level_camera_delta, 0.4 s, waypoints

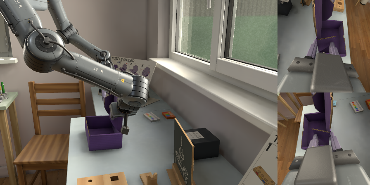R -85 380 948, -27 58 77, 95 1 32, 42. L -139 380 1129, 18 57 -80, -98 0 -21, 42. Base. Camera 525, 0 29 96, 100 1 0

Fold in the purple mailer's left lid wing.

R501500491 L496500508500500500499 B500500500
